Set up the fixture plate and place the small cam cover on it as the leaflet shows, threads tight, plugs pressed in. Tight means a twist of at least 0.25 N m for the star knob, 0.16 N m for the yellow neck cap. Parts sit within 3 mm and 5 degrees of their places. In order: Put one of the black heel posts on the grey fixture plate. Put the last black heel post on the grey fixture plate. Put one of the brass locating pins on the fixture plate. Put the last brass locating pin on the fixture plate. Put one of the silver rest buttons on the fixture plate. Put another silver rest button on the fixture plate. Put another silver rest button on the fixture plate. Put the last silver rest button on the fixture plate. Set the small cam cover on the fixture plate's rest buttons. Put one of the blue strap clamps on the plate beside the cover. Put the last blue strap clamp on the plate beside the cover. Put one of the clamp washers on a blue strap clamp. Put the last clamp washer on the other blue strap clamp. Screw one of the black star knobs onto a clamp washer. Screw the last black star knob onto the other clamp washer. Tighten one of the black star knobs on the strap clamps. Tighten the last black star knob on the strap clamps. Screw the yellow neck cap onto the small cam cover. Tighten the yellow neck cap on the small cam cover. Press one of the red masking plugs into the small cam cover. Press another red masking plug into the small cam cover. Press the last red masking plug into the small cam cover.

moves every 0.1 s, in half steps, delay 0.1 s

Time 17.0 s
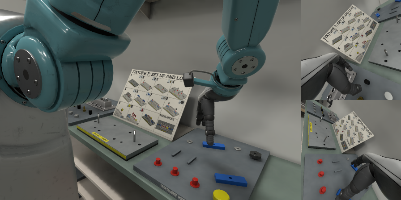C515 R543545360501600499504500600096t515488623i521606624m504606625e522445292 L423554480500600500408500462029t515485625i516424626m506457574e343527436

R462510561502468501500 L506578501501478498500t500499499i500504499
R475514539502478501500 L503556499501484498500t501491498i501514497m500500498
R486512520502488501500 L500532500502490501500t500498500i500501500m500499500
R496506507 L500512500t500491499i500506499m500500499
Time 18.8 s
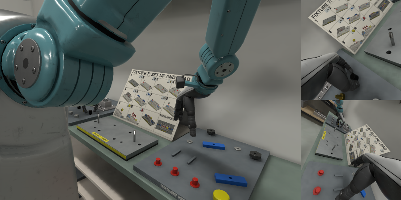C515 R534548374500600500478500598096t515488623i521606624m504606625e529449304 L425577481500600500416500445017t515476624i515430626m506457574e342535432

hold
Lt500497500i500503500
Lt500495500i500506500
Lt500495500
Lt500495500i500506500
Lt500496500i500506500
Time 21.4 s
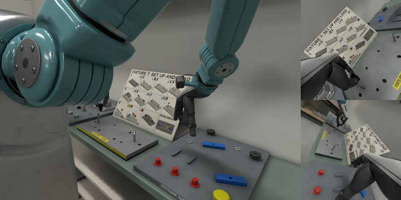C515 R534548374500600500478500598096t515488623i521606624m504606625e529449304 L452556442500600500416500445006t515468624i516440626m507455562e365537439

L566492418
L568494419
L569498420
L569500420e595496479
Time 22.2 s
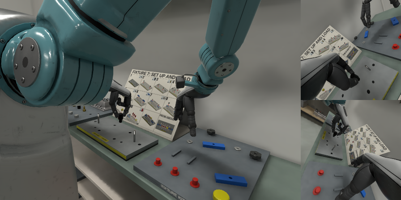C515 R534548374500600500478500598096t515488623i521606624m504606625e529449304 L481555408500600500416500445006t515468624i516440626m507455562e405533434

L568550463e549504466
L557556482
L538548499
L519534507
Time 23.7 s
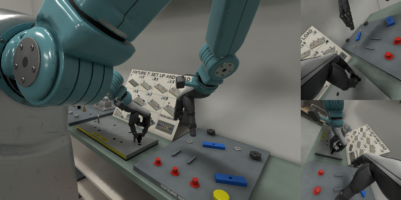C515 R534548374500600500478500598096t515488623i521606624m504606625e529449304 L499571400500600500416500445006t515468624i516440626m507455562e417534427

L500510500
L500510500
L500512500
L500512500
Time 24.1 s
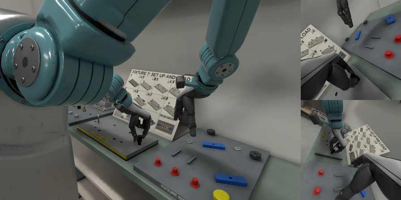C515 R534548374500600500478500598096t515488623i521606624m504606625e529449304 L499573400500600500416500445006t515468624i516440626m507455562e417535426

L500512500
L500512500
L500510500
hold
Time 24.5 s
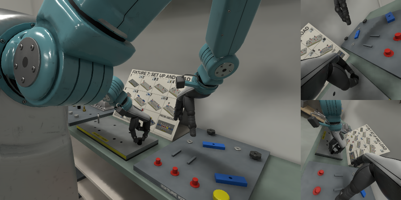C515 R534548374500600500478500598096t515488623i521606624m504606625e529449304 L499576400500600500416500445006t515468624i516440626m507455562e416537426

hold
L500502500500498500500t501493498i501508497
L500502500500496500500t500499500i500501500
Lt500501500i500499500
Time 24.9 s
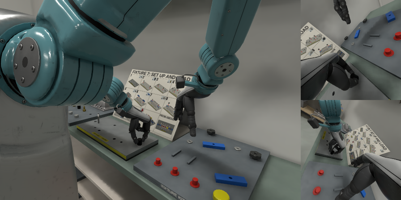C515 R534548374500600500478500598096t515488623i521606624m504606625e529449304 L499576400500600500417500445006t515469624i516440625m507455562e416537426

Lt500501500i500499500
Lt500502500i500498500
L500498500t500502500i499498500
L500488500t500507500i499492500m500501503
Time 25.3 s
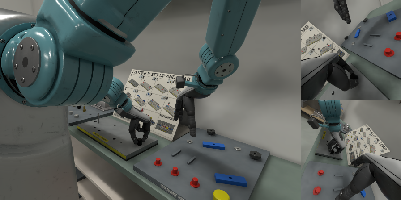C515 R534548374500600500478500598096t515488623i521606624m504606625e529449304 L499576400500600500417500444010t515471624i515437626m507455562e416537426

L498474503t500505500i500493500m500501504
L485462514m500501508
L469456530
L451460553m500500503e450476543
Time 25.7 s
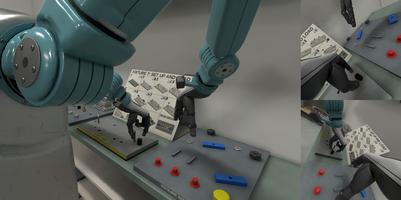C515 R534548374500600500478500598096t515488623i521606624m504606625e529449304 L497570402500600500417500444018t515476624i515430626m507457569e416535427

L436470567m500500502e430480550
L428480574m500500502e416488546
L427486575e410490540
L427490575m499500502e406488531
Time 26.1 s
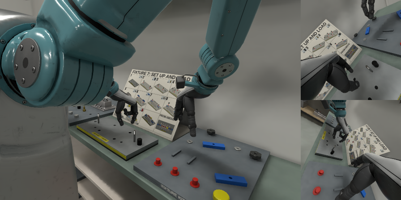C515 R534548374500600500478500598096t515488623i521606624m504606625e529449304 L483564417501600500417501444018t515476624i515430626m507457572e401532437

L427494575m499500502
L427496575
L427498575
L427500575
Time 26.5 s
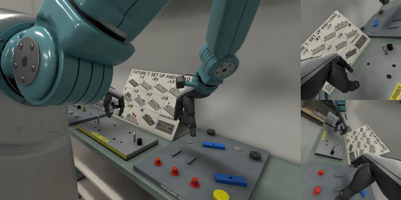C515 R534548374500600500478500598096t515488623i521606624m504606625e530449304 L467563433500600500417500444018t515476624i515430626m506457574e381530442

L427502575500502500500
L427502575
L426502577e418476490
L426506577e425474487
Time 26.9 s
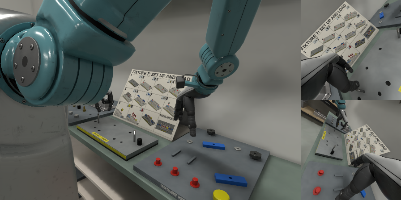C515 R534548374500600500478500598096t515488623i521606624m504606625e530449304 L451563450501600500417501445018t515476624i515430626m506457574e360527442

L427506575
L427506575
L427506575
L427508575
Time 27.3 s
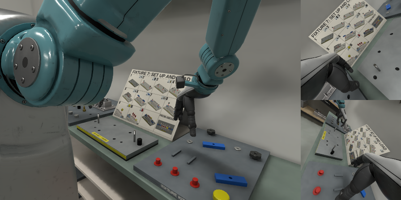C515 R534548374500600500478500598096t515488623i521606624m504606625e529449304 L435564466501600500417500445018t515476624i515430626m506457574e345522438

L427508578
L427510575
L427512575
L427512575
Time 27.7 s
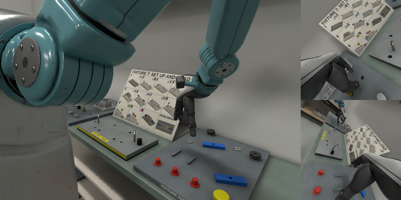C515 R534548374500600500478500598096t515488623i521606624m504606625e529449304 L419566483501600500417500445018t515476624i515430626m506457574e337520435

L428514574
L432518569
L441518563502502501500
L458516545
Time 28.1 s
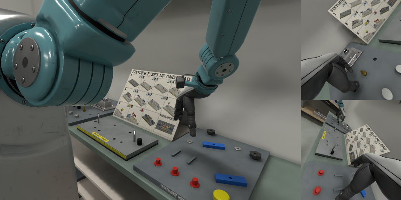C515 R534548374500600500478500598096t515488623i521606624m504606625e529449304 L404570498501600500416500445018t515476624i515430626m506457574e335520434

L473514526e503498502
L489508512
hold
hold
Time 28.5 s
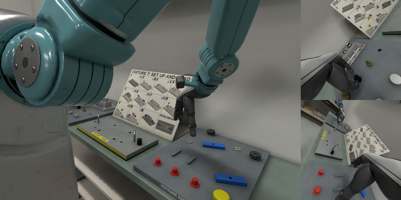C515 R534548374500600500478500598096t515488623i521606624m504606625e529449304 L399572504501600500416501446018t515476624i515430626m506457574e336520434

hold
hold
L500510500
L501520498
L501526498
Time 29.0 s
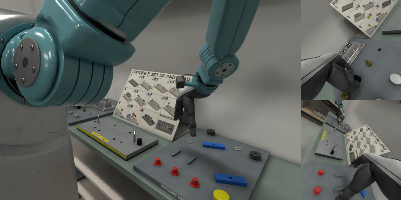C515 R534548374500600500478500598096t515488623i521606624m504606625e529449304 L400573504500600500416500446018t515476624i515430626m506457574e336520434

L500522500
L500514500
hold
hold
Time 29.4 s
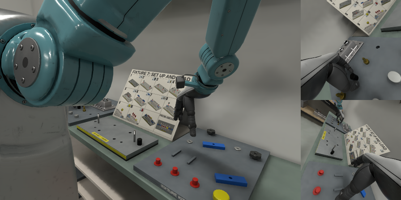C515 R534548374500600500478500598096t515488623i521606624m504606625e529449304 L400577503500600500416500446018t515476624i515430626m506457574e337522434

hold
Lt500496500i500506499
hold
Lt500496500i500506500
Lt500497500i500504500
Lt500497500i500504500
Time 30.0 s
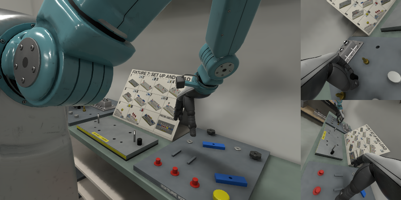C515 R534548374500600500478500598096t515488623i521606624m504606625e529449304 L400577503500600500416500446012t515473624i515435625m506457574e337522434

Lt500497500i500505500
Lt500497500
Lt500496500i499500500
L498492499t500498500i500504499
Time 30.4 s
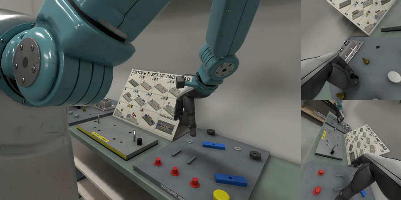C515 R534548374500600500478500598096t515488623i521606624m504606625e529449304 L400577503500600500416500446007t515470624i515439626m506457574e337522434

L498476499t501493498i502509497m500500498
L497466485t501489496i502515495m500500497
L494470455t501488496m500500497
L506478430t501487496i502513496m500500497
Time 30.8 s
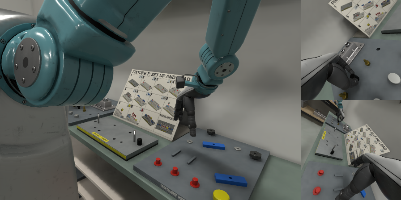C515 R534548374500600500478500598096t515488623i521606624m504606625e529449304 L399573502500600500416500446006t515469624i516440625m506456572e335520434

L531482414m500500497
L554486411m500500497
L568488414m500500497
L574492420
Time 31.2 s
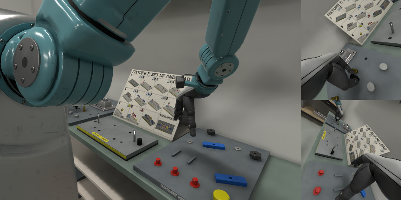C515 R534548374500600500478500598096t515488623i521606624m504606625e529449304 L405569485500600501416501446005t515469624i516441625m506456569e327517429

L579494423m500500497
L581496427e537514524
L585498429498500499500m500500497e544516528
L583502432
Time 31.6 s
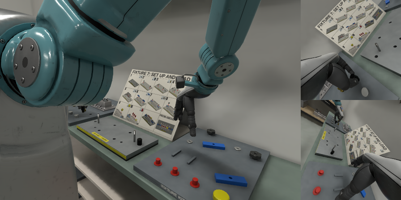C515 R534548374500600500478500598096t515488623i521606624m504606625e529449304 L421568468500600501416500446005t515469624i516441625m506456565e332519432

L579506439
L563510451m500499499
L541512468
L522510482
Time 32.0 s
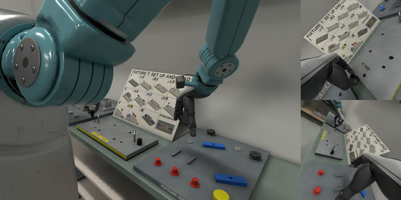C515 R534548374500600500478500598096t515488623i521606624m504606625e529449304 L438569455500600500416500445006t515469624i516441625m506456563e344525437

hold
L503502499
hold
hold
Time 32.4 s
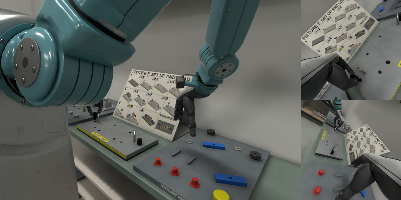C515 R534548374500600500478500598096t515488623i521606624m504606625e529449304 L441570453500600500416500445006t515469624i516441625m506455563e347527438

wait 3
L500502500499500502500
L500506500496500502500
L503508499496500502500
L503510499
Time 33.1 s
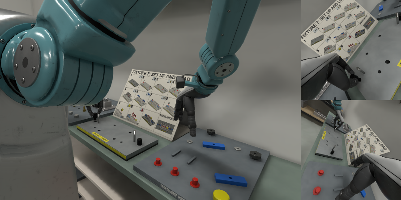C515 R534548374500600500478500598096t515488623i521606624m504606625e529449304 L441571453499600498416499445006t515469624i516441625m506455563e347527438

L500512500499500502500
L500512500
L500510500
L500512500
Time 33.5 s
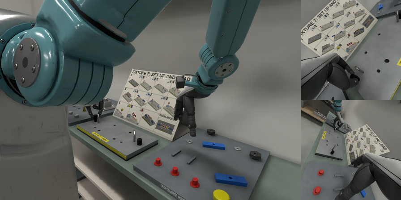C515 R534548374500600500478500598096t515488623i521606624m504606625e529449304 L441574453498600498416497445006t515469624i516441625m506455563e348528438

L500512500
L500510500
L500508500
hold
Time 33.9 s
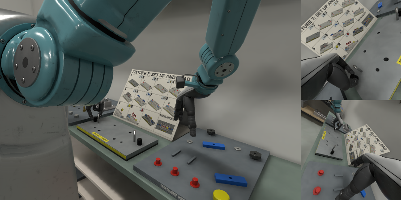C515 R534548374500600500478500598096t515488623i521606624m504606625e529449304 L441576453498600498416497446006t515469624i516441625m506455563e348529438

hold
L500500500500498500500t501490497i502510497
L500502500500496500500t500496499i500504499
Lt500501500i500499500
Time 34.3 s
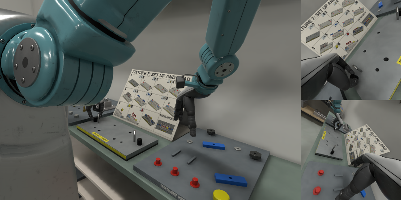C515 R534548374500600500478500598096t515488623i521606624m504606625e529449304 L441576453498600498417498445006t515469624i516441626m506455563e348529438

Lt500501500
Lt500501500i500498500
L499498502t500502500i499498500
L500488500t500505500i499494500m500500501
L498476503t500506500i500493500m500502504
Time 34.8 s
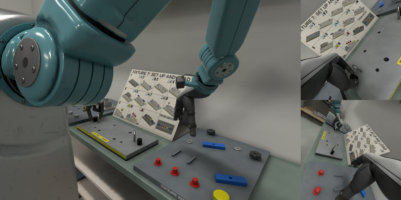C515 R534548374500600500478500598096t515488623i521606624m504606625e529449304 L441576453498600498417497444010t515471624i515438626m506455563e348529438

L484472521t500503500m500501504
L470472540i500497500m500501507
L454478559501500498500
L446482573m500499504
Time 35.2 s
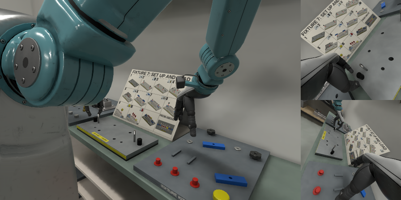C515 R534548374500600500478500598096t515488623i521606624m504606625e529449304 L438571457498600498417498444017t515476624i515431626m506457568e345526438

L441488579m500500502
L441490579503502499500m500500502
L441494579m500500502e477480491
L441498579m500500502e484482495
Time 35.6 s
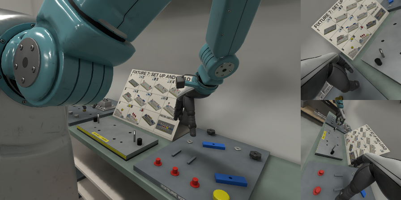C515 R534548374500600500478500598096t515488623i521606624m504606625e529449304 L424568476499600499417499445017t515476624i515430626m506457573e337520435

L446504573
L452508563501500498500
L466510543
L481512526
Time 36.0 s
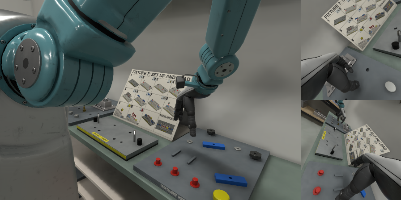C515 R534548374500600500478500598096t515488623i521606624m504606625e529449304 L414568489500600499416500445017t515476624i515430626m506457574e336519434

L493508512502500501500
hold
hold
hold
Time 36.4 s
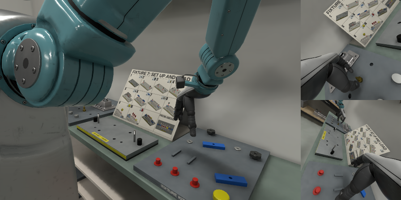C515 R534548374500600500478500598096t515488623i521606624m504606625e529449304 L411570493500600500416500445017t515476624i515430626m506457574e336520434

hold
L500512500
L500524500
L501528498
L500528500
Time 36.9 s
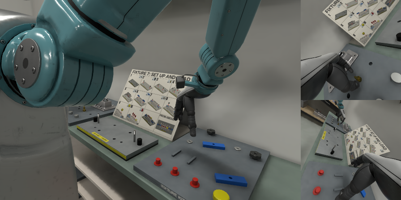C515 R534548374500600500478500598096t515488623i521606624m504606625e529449304 L412572493500600500416500445017t515476624i515430626m506457574e336521434

L500528500
L500526500
L500516500
hold
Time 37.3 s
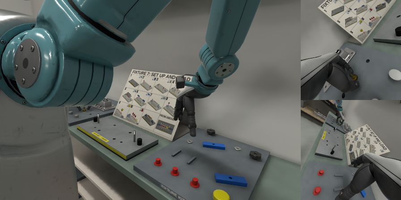C515 R534548374500600500478500598096t515488623i521606624m504606625e529449304 L412578493500600500416500445017t515476624i515430626m506457574e337523434

hold
Lt500498500i500504500
L500500500t500496500i500506500
Lt500496500i500506500
Lt500496500i500506499
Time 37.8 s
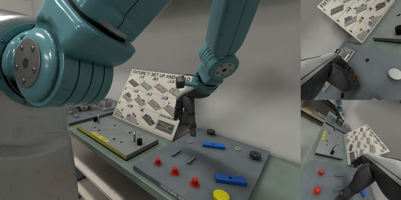C515 R534548374500600500478500598096t515488623i521606624m504606625e529449304 L412579493500600500416500445012t515473624i515435626m506457574e337523434

Lt500496500i500506499
Li501505500
Lt500497500i500499500
Lt500501500i500501500
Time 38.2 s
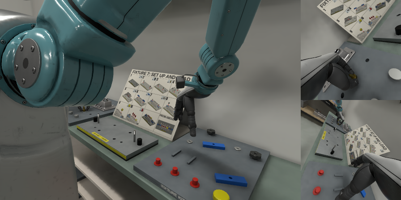C515 R534548374500600500478500598096t515488623i521606624m504606625e529449304 L412579493500600500416500445007t515470624i516439626m506457574e337523434

Lt500496499i500506498m500500499
Lt501491497i502511496m500500497
Lt501488496i502514495
Li502512496m500500497
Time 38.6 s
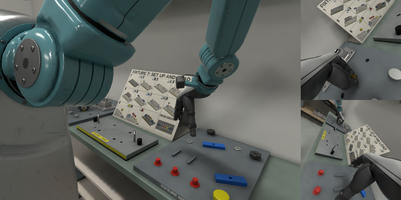C515 R534548374500600500478500598096t515488623i521606624m504606625e529449304 L412579493500600500416500445005t515469624i516440625m506457573e337523434

Lm500500497
Lt501489497m500500497
Lm500500497
L500496500m500500497
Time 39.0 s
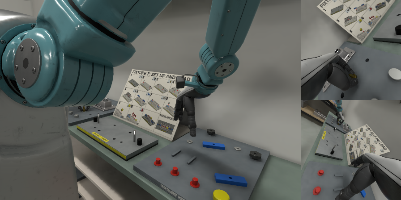C515 R534548374500600500478500598096t515488623i521606624m504606625e529449304 L412579493500600500416500445004t515468624i516440625m506456569e337523434

L500484500
L504468498m500500497
L527464493500498500500
L555468485500496500500
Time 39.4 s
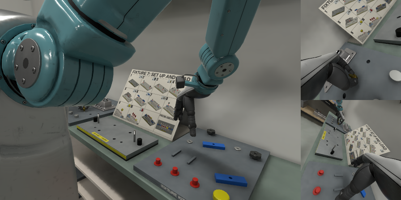C515 R534548374500600500478500598096t515488623i521606624m504606625e529449304 L412575492500600500417500445005t515468624i516441625m507456565e337522435

L575474462500494500500m500499498
L581482440500494500500
L581486427500494500500e531504514
L579490423500494500500e536506514
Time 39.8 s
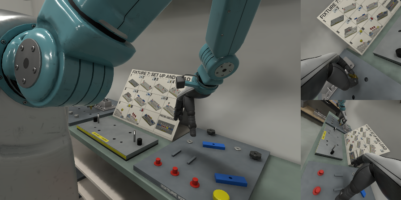C515 R534548374500600500478500598096t515488623i521606624m504606625e529449304 L426570485500600500419500442005t515468624i516441625m507455563e342523437

L576492419500492500500e542512515
L573496417500492500500e549516515
L571496416500494500500
L570496415498494499500
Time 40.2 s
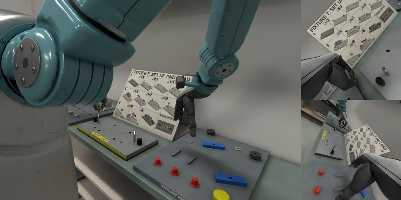C515 R534548374500600500478500598096t515488623i521606624m504606625e529449304 L443568467500600500422500438005t515468624i516441625m507455563e351525440

L569498413498494499500
L569500413500494500500
L567500412500492500500
L565502411500492500500e592516497
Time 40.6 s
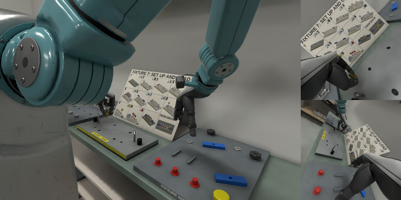C515 R534548374500600500478500598096t515488623i521606624m504606625e529449304 L458568449500600500425500434005t515468624i516441625m507455563e367530442

L564502410500494500500
L562502409500494500500
L557506406500494500500
L555508405500494500500
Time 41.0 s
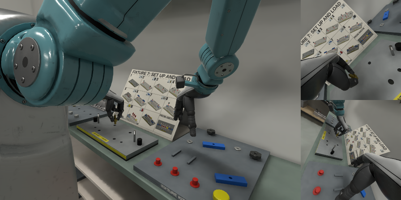C515 R534548374500600500478500598096t515488623i521606624m504606625e529449304 L471568429500600500429500430005t515468624i516441625m507455563e387534440

L546510409500494500500e587514465
L533512415500494500500e574512464
L516512436500496500500e546512471
L502512460
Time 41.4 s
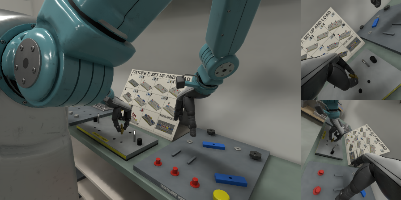C515 R534548374500600500478500598096t515488623i521606624m504606625e529449304 L481570409500600500432500427005t515468624i516441625m507455563e405538432

L498508480500498500500
hold
hold
hold
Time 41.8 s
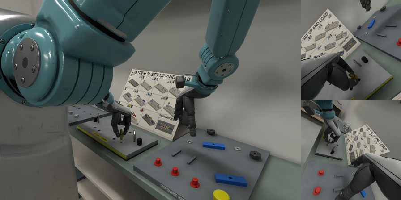C515 R534548374500600500478500598096t515488623i521606624m504606625e529449304 L481572404500600501433501425005t515468624i516441625m507455563e408540430

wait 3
L498502499
L498506499
L500510500
L500512500
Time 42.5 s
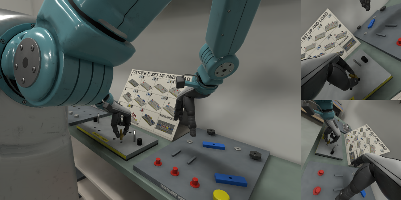C515 R534548374500600500478500598096t515488623i521606624m504606625e529449304 L481573404500600501433501425005t515468624i516441625m507455563e408540430

L500512500
L500512500
L500512500
L500512500
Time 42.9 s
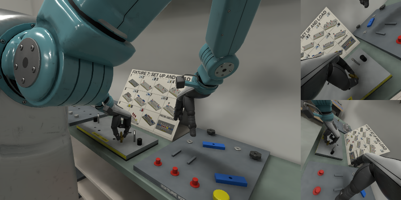C515 R534548374500600500478500598096t515488623i521606624m504606625e529449304 L481575404500600501433501425005t515468624i516441625m507455563e407541429

L500510500
L500510500
L500508500
hold
